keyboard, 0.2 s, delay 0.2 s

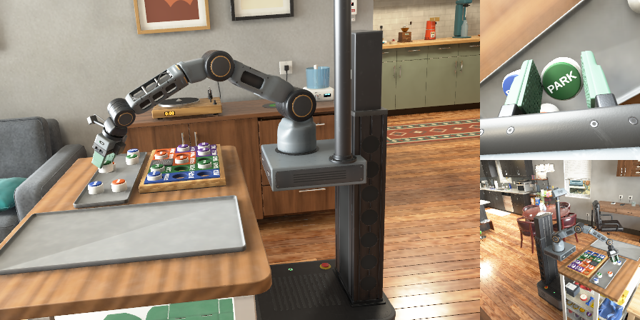R -480 404 1430, -49 85 19, 37 0 93, 45. Base. Camera 1291, -2 29 96, 100 7 0

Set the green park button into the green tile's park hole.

> d37 r2 w5 x10
